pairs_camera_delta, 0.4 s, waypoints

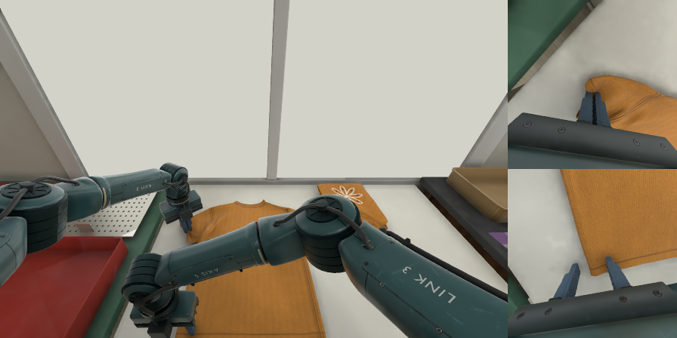R -164 349 485, 6 82 57, 100 -5 -3, 48. L -214 189 713, 1 82 58, 81 -34 48, 3. Base. Head 0 35. Camera 1358, 0 -82 -57

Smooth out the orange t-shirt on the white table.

R: position x=+4 y=+1 z=+1 rotation rx=+0.0 ry=+0.5 rz=-0.7 grip=-18 | L: position x=+0 y=+3 z=+1 rotation rx=-0.2 ry=+0.0 rz=+0.0 grip=-3 | base forward=+0 left=+0 turn_left=+0.0
